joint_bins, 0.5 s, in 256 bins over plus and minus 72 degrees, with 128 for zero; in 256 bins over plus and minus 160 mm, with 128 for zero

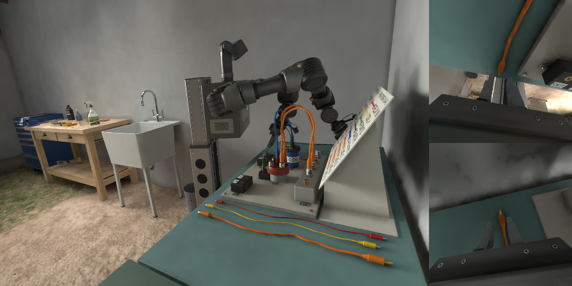R joints 106 -2 -127 86 -63 -22 14, 669 -87 874, 63 -17 -76, -26 -97 0, 26. L joints 107 -5 -113 120 -52 29 19, 262 23 870, -44 12 -89, -26 -96 0, 26. Torso joints 659. Base. Camera 335 -1223 1237, -29 92 -26, 96 28 -9

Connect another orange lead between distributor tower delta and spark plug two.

125 129 132 126 125 125 125 61 127 128 128 129 128 127 129 61 128 128 128 128
